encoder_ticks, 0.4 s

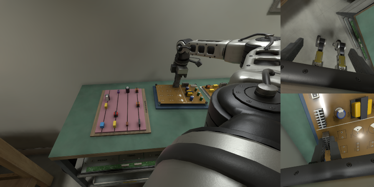R joints 80 95 -93 75 -86 77 -60, 304 -637 874, 0 0 -100, -64 77 0, 13. L joints 105 37 -91 111 -76 93 -106, 388 112 1021, 0 0 -100, 0 -100 0, 110. Torso joints 391. Base. Head -50 40. Camera 95 -67 1274, 49 -59 -64, -77 -64 0
2960,3124,987,2902,1071,2930,1368,13,3243,2467,1013,3310,1185,3108,847,110,391,0,0,2048,1478,2499

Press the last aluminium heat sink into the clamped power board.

2960,3124,990,2901,1070,2933,1361,23,3243,2468,1013,3311,1184,3108,847,110,392,0,0,2048,1478,2499
